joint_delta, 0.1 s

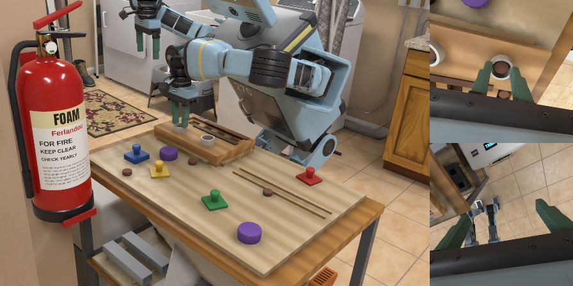R joints 155 59 -85 120 -61 108 -114, 394 -271 1016, 0 0 -100, 0 -100 0, 110. L joints 145 24 -100 108 107 -83 92, 458 61 881, 0 0 -100, 18 -98 0, 32. Torso joints 282. Base. Camera 1115 1125 1415, -54 -72 -44, -81 58 5

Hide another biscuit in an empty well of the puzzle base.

L505507510457512475455505 B500500500
